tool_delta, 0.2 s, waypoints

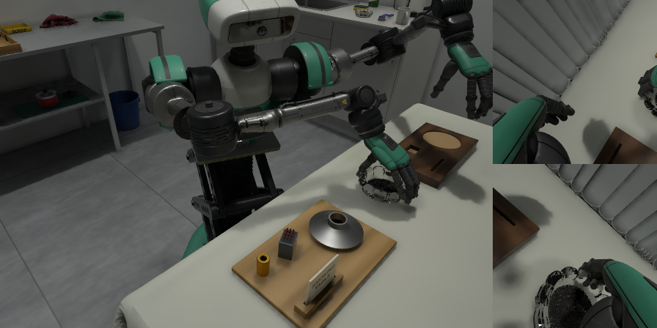R 337 516 670, 0 100 0, 76 1 -65, 96, tips 15 -17 120, 21 115 119, 3 108 125, -13 111 119, -28 103 103. L 493 349 769, 0 100 1, -33 -1 94, 96, tips 15 12 123, 21 -106 124, 4 -106 125, -13 -107 122, -28 -104 102. Base. Camera 1448, 0 57 82, 100 -1 0

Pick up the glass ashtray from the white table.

R499499453500500500500t497519504i499484506m500490501r501497501l500501500 L500501500 B500500500
